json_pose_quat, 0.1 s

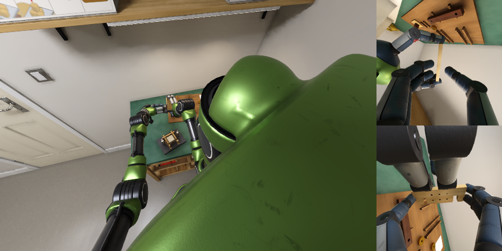R 532 -460 1022, 88 -31 -37, 24 -38 89, 91, tips 0 -54 145, 12 54 146, -12 54 146. L 544 -414 1037, -12 -93 -35, 96 -2 -27, 21, tips 0 20 146, 12 -18 147, -12 -18 147. Base. Head -54 57. Camera 75 -59 1681, 32 -43 -84, -81 -59 0
{"right": {"position": [0.532, -0.460, 1.022], "rotation": [0.409, 0.734, 0.380, 0.387], "gripper": 0.091, "thumb": [0.000, -0.054, 0.145], "index": [0.012, 0.054, 0.146], "middle": [-0.012, 0.054, 0.146]}, "left": {"position": [0.544, -0.414, 1.037], "rotation": [0.310, 0.531, 0.629, -0.476], "gripper": 0.021, "thumb": [0.000, 0.020, 0.146], "index": [0.012, -0.018, 0.147], "middle": [-0.012, -0.018, 0.147]}, "base": [0.000, 0.000, 0.000], "head": [-0.936, 1.003]}

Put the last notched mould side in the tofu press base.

{"right": {"gripper": 0.076, "thumb": [0.000, -0.042, 0.146], "index": [0.012, 0.044, 0.147], "middle": [-0.012, 0.045, 0.148]}, "left": {"position": [0.541, -0.429, 1.034], "rotation": [0.309, 0.530, 0.634, -0.470], "middle": [-0.012, -0.018, 0.146]}}
